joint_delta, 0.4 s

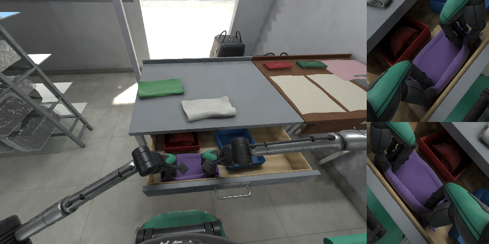R joints 90 60 -124 129 44 -45 68, 315 -128 719, -36 4 -93, 87 38 -32, 2, tips 16 37 124, 18 54 126, 5 54 124, -13 49 121, -28 51 109. L joints 25 35 -58 123 27 -79 47, 314 17 717, -35 -6 -93, -88 37 31, 1, tips 16 -36 125, 22 -52 126, 5 -51 126, -13 -47 122, -28 -49 109. Torso joints 223. Base. Head -5 42. Camera 147 -7 1267, 63 -6 -77, -9 -100 1

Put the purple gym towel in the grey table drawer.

R494497499495500504500498t503529487i501483493m500494498r500500500l500500500 L497499498493503505496499t502469486i497518492m499510495r500500500l500500500 B500500500 E500501
